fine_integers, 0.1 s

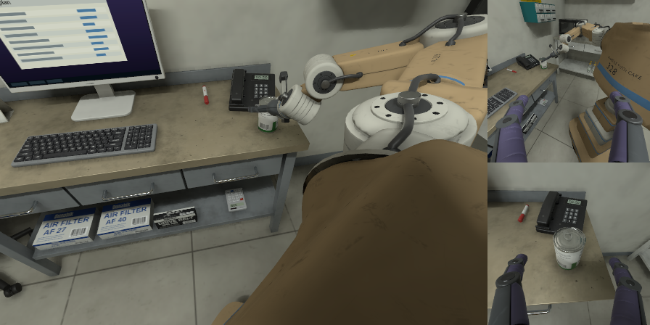R 323 -634 892, 53 -62 -58, -76 -65 0, 126, tips 0 -75 146, 0 74 147. L 393 95 1158, -35 -85 -39, -93 36 7, 126, tips 0 75 146, 0 -74 147. Camera 70 -68 1303, 37 -57 -74, -84 -55 0
32322,-63356,89201,22585,-10478,11702,12610,0,-7492,14614,0,7382,14661,39283,9544,115844,11946,-16636,7073,12610,0,7458,14601,0,-7410,14652

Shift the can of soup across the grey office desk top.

30874,-61780,91161,22548,-10507,11626,12610,0,-7541,14587,0,7329,14691,39331,9538,115824,11944,-16634,7088,12610,0,7458,14600,0,-7410,14652
